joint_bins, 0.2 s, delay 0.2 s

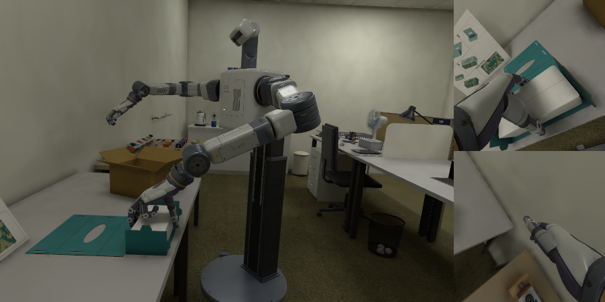R joints 74 95 -77 112 71 -54 32, 480 -490 223, 0 0 -100, 99 -14 0, 0, tips 64 96 80, 23 80 105, 5 85 111, -13 78 106, -31 68 91. L joints 72 57 -99 81 96 -27 -17, 615 314 38, 3 -2 -100, -82 57 -4, 96, tips 15 13 123, 24 -105 124, 6 -106 126, -10 -40 66, -21 -39 59. Torso joints 727. Base. Camera 901 1038 394, -58 -80 -18, -81 58 5

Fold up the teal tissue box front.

128 128 128 128 128 128 128 0 128 128 128 128 128 128 128 128 128 128 128 128 128 128 128 140 133 123 136 128 122 134 255 128 128 128 128 128 128 128 128 128 128 128 128 128 128 128 128 128 128 128
